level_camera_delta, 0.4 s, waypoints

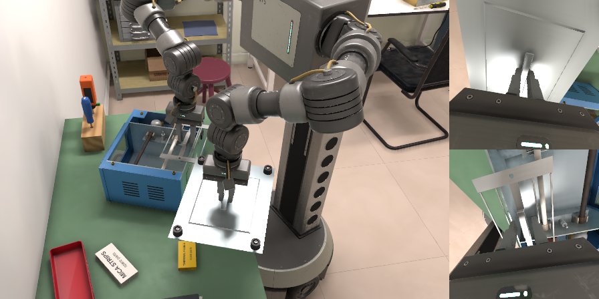R -103 875 1029, -1 100 0, -98 -1 20, 30. L 21 824 737, 0 100 0, -98 0 19, 14. Base. Camera 1040, 1 67 74, 100 -2 0

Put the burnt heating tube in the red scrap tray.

R500494500 L501499500500500500486 B500500500
